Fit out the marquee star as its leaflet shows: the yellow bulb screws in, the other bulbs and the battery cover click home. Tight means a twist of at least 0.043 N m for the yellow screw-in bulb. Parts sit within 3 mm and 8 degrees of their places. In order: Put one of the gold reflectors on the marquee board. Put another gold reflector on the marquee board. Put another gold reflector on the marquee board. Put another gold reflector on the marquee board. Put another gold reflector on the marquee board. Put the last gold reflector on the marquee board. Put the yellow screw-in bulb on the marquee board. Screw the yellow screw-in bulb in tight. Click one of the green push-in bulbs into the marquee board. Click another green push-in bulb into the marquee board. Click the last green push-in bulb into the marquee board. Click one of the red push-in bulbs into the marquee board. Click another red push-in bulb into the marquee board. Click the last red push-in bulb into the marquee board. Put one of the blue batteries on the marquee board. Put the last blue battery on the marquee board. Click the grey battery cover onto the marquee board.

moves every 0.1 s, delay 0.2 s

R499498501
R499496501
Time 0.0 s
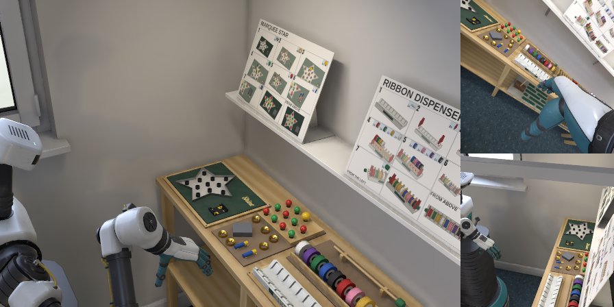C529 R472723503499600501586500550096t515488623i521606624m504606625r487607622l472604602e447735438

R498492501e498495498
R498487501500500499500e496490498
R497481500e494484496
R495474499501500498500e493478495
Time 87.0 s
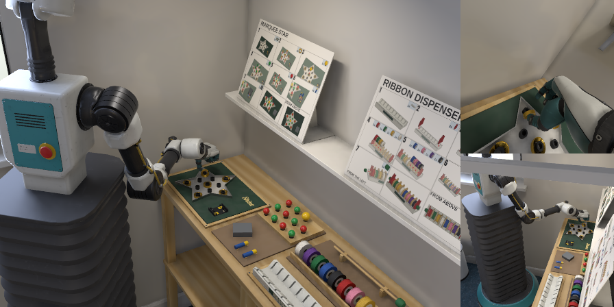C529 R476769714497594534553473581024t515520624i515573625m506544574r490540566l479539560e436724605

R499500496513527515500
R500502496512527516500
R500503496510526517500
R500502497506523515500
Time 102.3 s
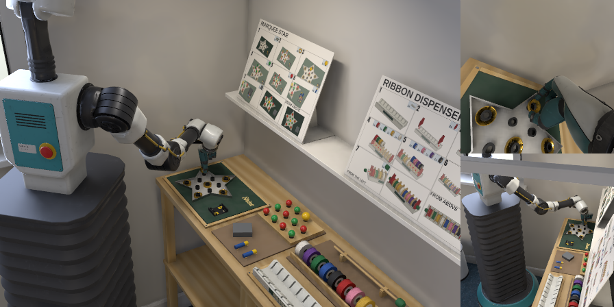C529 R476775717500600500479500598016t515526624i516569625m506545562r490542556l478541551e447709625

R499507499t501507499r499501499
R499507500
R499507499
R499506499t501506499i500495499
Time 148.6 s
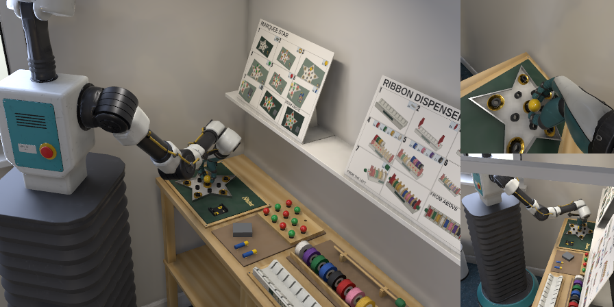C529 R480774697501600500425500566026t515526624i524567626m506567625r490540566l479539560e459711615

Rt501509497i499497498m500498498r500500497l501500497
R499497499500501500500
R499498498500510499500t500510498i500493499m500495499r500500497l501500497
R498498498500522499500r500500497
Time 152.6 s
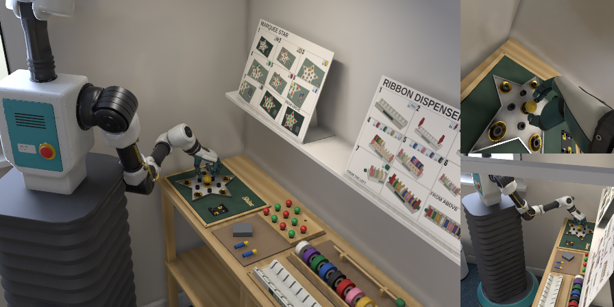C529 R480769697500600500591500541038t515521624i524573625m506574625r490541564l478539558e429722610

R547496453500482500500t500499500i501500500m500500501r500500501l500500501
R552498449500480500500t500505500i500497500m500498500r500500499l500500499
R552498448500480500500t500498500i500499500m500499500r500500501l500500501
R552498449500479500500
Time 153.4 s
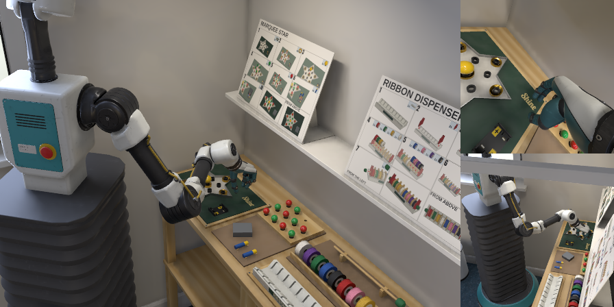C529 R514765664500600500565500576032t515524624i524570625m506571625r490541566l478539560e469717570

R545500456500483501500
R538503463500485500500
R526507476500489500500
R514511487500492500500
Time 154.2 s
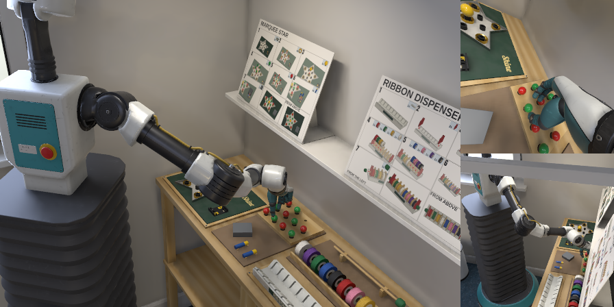C529 R541769638500600500531500595032t515523624i524570625m506571625r490541566l479539560e494687553

hold
hold
hold
hold
R499498501
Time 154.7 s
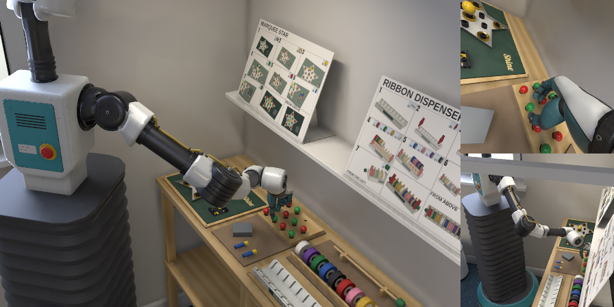C529 R541771638500600500531500595032t515523624i524570625m506571625r490541566l479539560e493689553

R498498502
hold
R498498501
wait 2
R500501500
R500505499
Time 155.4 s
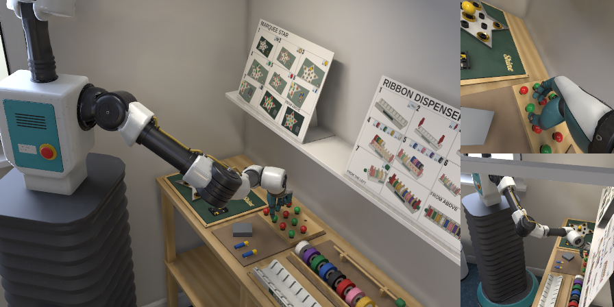C529 R541771638500600500531500595032t515523624i524570625m506571625r490541566l479539560e493689554

R499508499
R499509500
R499508500
R499506501
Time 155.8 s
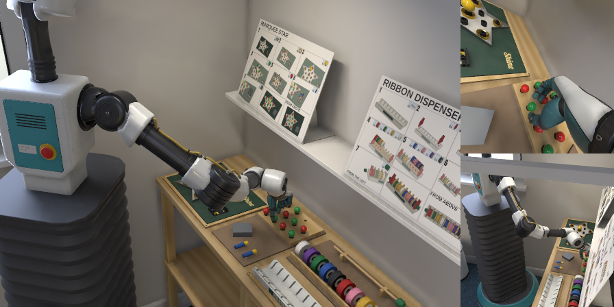C529 R541773638500600500531500595032t515523624i524570625m506571625r490541566l479539560e492692554

R498503500
hold
hold
Rt500505500i500495500m500494500
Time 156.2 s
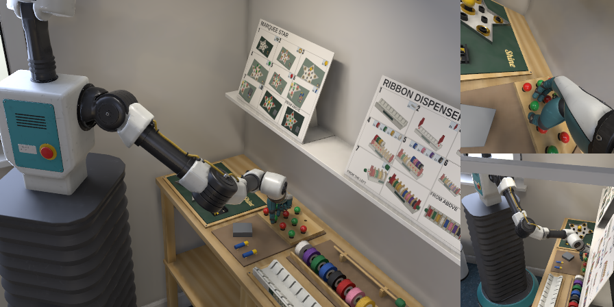C529 R541776638499600500531500595032t515523624i524570625m506571625r490541566l479539560e490695556

Rt500511500i500489500m500488500
Rt500511500i500489500m500488500
Rt500509500i500495500m500495500
Rt500500499
Rt500504498i499498499m500497498r500500499l500500499
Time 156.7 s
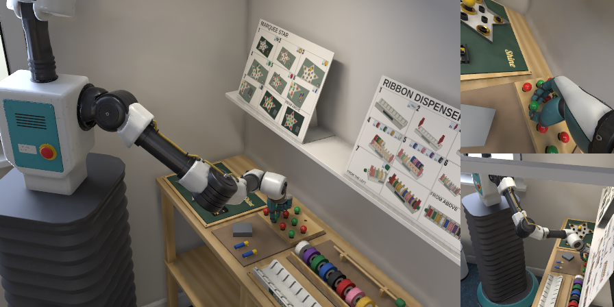C529 R541776638500600500531500595017t515530625i524562625m506562626r490541566l479539560e490695556

Rt501508497i499496498m500494497r500500497l500500497
Rt501510497
Rr500500497l501500497
Rr500500497l501501497
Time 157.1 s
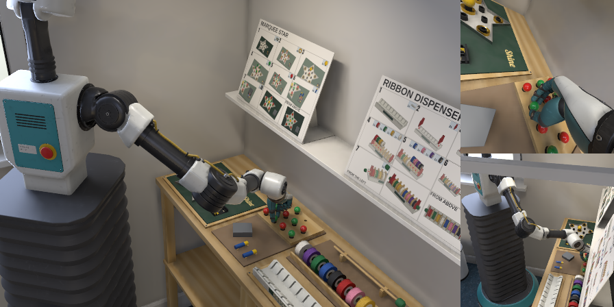C529 R541776638500600500531500595016t515530624i524561625m507561625r490541565l479539559e490695556

Ri499496499
Rr500500497l500500498
Rr500501497l500500498
hold
R499497500r500501497l500501498
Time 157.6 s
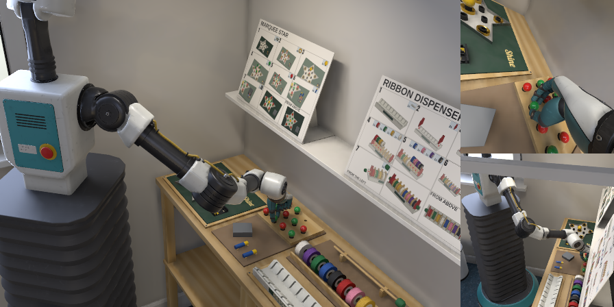C529 R541776638500600500531500595015t515531624i523561625m507561625r490540561l479540555e490695556

R499494500
R499491500
R499489500r500501499l500501499
R498487500
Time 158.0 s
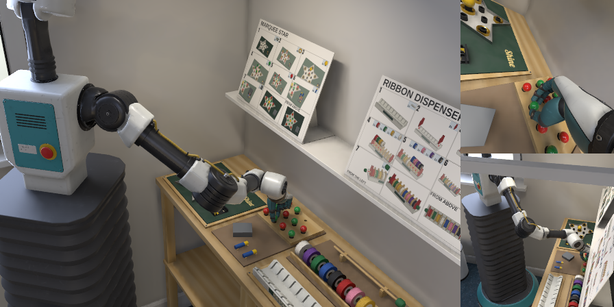C529 R541776638500600500531500595015t515531624i523561625m507561625r490541557l478541552e490694556

R498483500
R497477502
R495469505500499499500
R483471516500498500500
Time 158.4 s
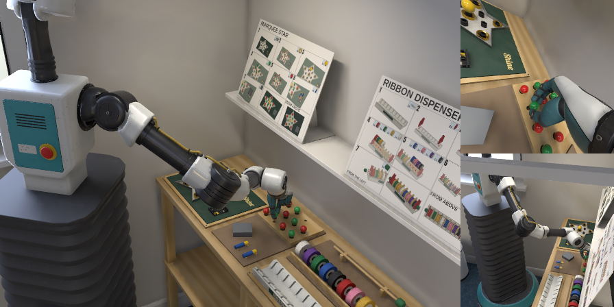C529 R541771638500600500531500595015t515531624i523561625m507561625r490542556l478542551e493690554

R465480532500496500500
R452491544500494500500
R446496551500493500500
R446498552500494500500
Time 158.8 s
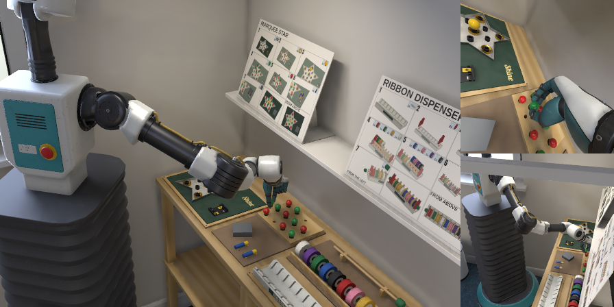C529 R535761644500600500528500596015t515531624i523561625m507561625r490542556l478542551e496683553

R446498552500494500500
R446498552500494500500
R445498552500493500500
R445499552500493500500
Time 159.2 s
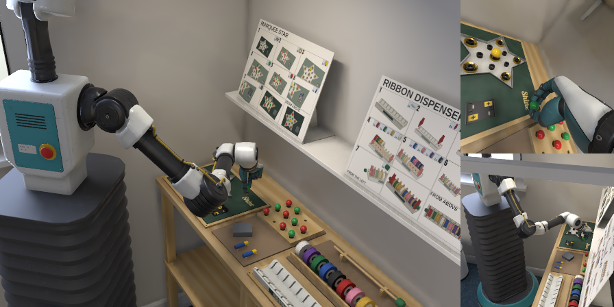C529 R514761664500600500520500598015t515531624i523561625m507561625r490542556l478542551e482707565

R446499551500493500500
R446499551500494500500
R448499549500494500500
R453502543500494500500
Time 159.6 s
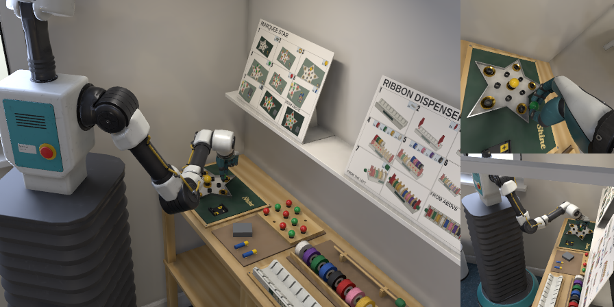C529 R492761684500600500510500599015t515531624i523561625m507561625r490542556l478542551e461721587

R463509534500495499500t499509498i500496499m499494498r499501499
R476515521501496499500
R488517509
R497514501501499500500
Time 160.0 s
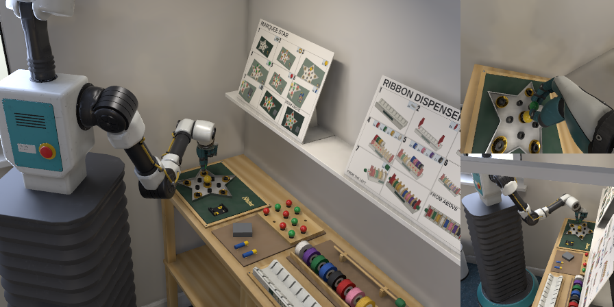C529 R474763702500600499502501600015t515531624i524561625m507561625r490542556l478542551e444722605

R499509499
R499504499
R499501499
R499500499
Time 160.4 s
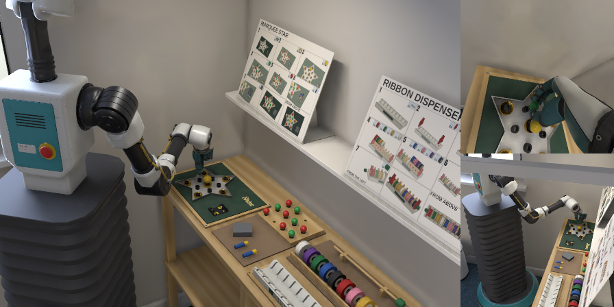C529 R472769704500600500500500600015t514531624i524560625m506561626r490543556l478542551e441721607

hold
hold
hold
hold
